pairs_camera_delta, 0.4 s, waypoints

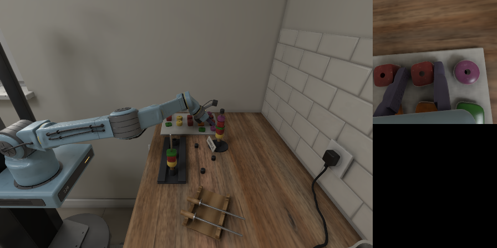R 136 -5 956, 73 53 42, 14 49 -86, 40. Camera 503, 1 -87 -50

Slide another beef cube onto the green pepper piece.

position x=+0 y=+0 z=+0 grip=-14
